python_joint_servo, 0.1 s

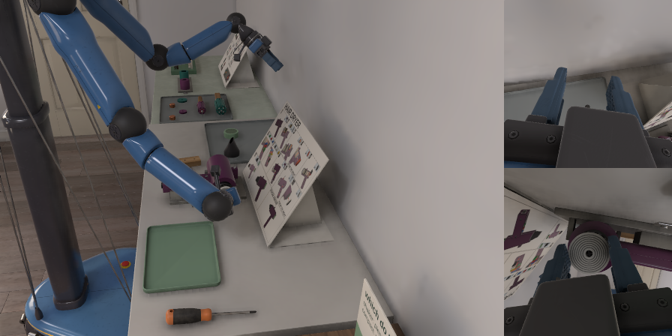R joints 40 28 39 54 -102 34, 491 -332 57, 20 87 -44, -94 4 -34, 48. L joints 3 33 84 27 -75 -16, 751 154 302, 64 -41 -65, -37 -91 20, 50. Torso joints 793. Base. Camera 369 -1476 802, 15 86 -49, 99 -17 1
right.servo_j([0.702, 0.489, 0.682, 0.948, -1.781, 0.596])
right.gripper.move(0.048)
left.servo_j([0.055, 0.577, 1.471, 0.473, -1.314, -0.288])
left.gripper.move(0.050)
torso.move(0.793)
base.move(0.000, 0.000, 0.000)

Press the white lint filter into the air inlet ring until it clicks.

right.servo_j([0.695, 0.486, 0.683, 0.947, -1.781, 0.593])
right.gripper.move(0.038)
left.servo_j([0.055, 0.576, 1.473, 0.473, -1.315, -0.287])
